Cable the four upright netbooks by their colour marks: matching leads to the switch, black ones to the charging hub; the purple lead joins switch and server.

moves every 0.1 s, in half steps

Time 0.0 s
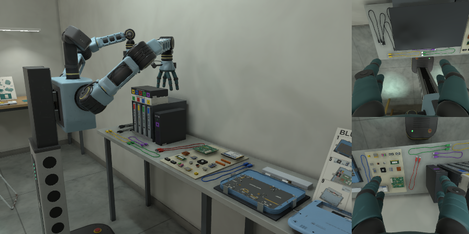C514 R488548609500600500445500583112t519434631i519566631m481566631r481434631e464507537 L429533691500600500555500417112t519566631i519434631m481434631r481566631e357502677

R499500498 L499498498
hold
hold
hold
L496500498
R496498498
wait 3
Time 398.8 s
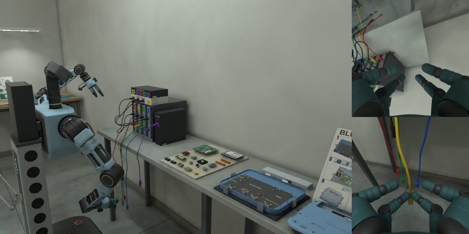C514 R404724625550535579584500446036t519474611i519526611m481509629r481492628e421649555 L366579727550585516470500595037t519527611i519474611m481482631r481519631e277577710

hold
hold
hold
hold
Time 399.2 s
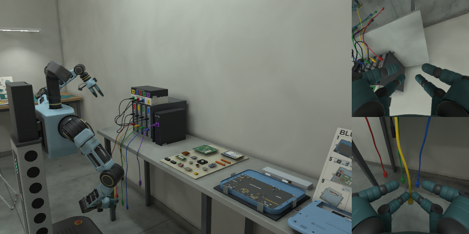C514 R404724625550535579584500446036t519474611i519526611m481509629r481492628e421649555 L366579727550585516470500595037t519527611i519474611m481482631r481519631e277577710

hold
hold
hold
hold
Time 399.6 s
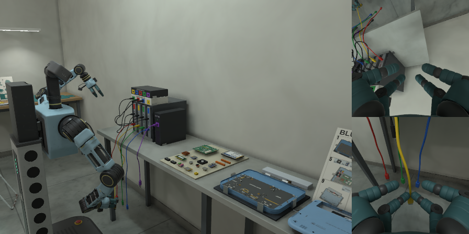C514 R404724625550535579584500446036t519474611i519526611m481509629r481492628e421649555 L366579727550585516470500595037t519527611i519474611m481482631r481519631e277577710

hold
hold
hold
hold
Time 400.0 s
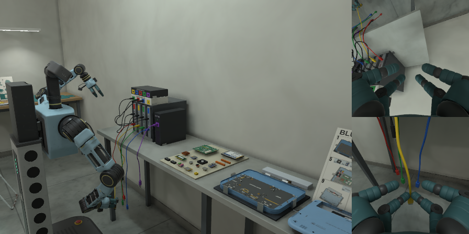C514 R404724625550535579584500447036t519474611i519526611m481509629r481492628e421649555 L366579727550585516470500595037t519527611i519474611m481482631r481519631e277577710

hold
hold
hold
hold
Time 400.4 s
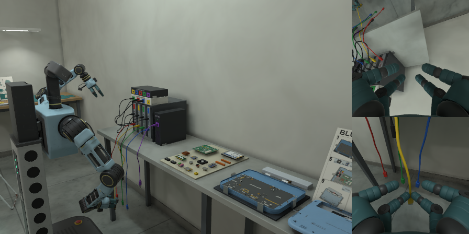C514 R404724625550535579584500447036t519474611i519526611m481509629r481492628e421649555 L366579727550585516470500595037t519527611i519474611m481482631r481519631e277577710

hold
hold
hold
hold
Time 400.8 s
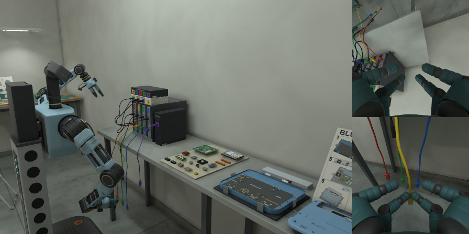C514 R404724625550535579584500447036t519474611i519526611m481509629r481492628e421649555 L366579727550585516470500595037t519527611i519474611m481482631r481519631e277577710

hold
hold
hold
hold
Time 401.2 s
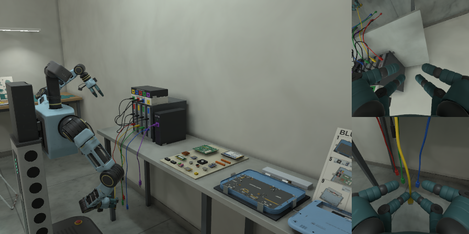C514 R404724625550535579584500447036t519474611i519526611m481509629r481492628e421649555 L366579727550585516470500595037t519527611i519474611m481482631r481519631e277577710

hold
hold
hold
hold
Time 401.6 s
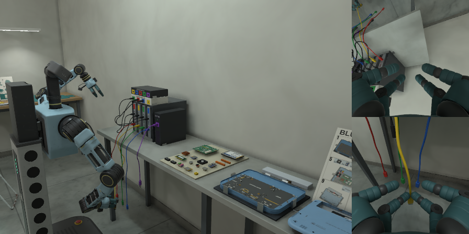C514 R404724625550535579584500447036t519474611i519526611m481509629r481492628e421649555 L366579727550585516470500595037t519527611i519474611m481482631r481519631e277577710

hold
hold
hold
hold
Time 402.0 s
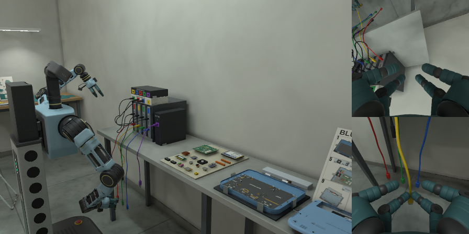C514 R404724625550535579584500446036t519474611i519526611m481509629r481492628e421649555 L366579727550585516470500595037t519527611i519474611m481482631r481519631e277577710

hold
hold
hold
hold
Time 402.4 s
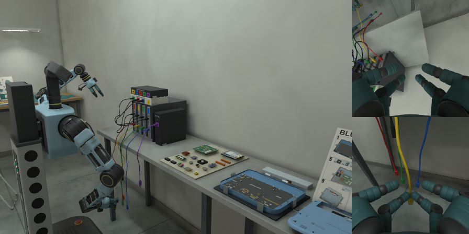C514 R404724625550535579584500446036t519474611i519526611m481509629r481492628e421649555 L366579727550585516470500595037t519527611i519474611m481482631r481519631e277577710

hold
hold
hold
hold
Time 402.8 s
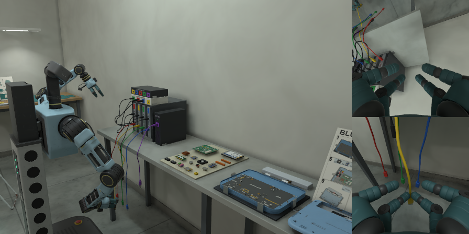C514 R404724625550535579584500447036t519474611i519526611m481509629r481492628e421649555 L366579727550585516470500595037t519527611i519474611m481482631r481519631e277577710

hold
hold
hold
hold
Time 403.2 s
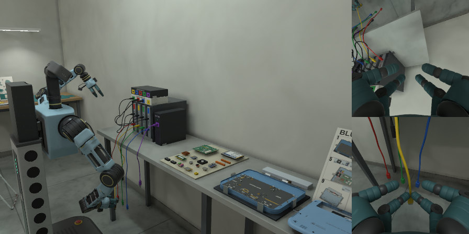C514 R404724625550535579584500447036t519474611i519526611m481509629r481492628e421649555 L366579727550585516470500595037t519527611i519474611m481482631r481519631e277577710

hold
hold
hold
hold
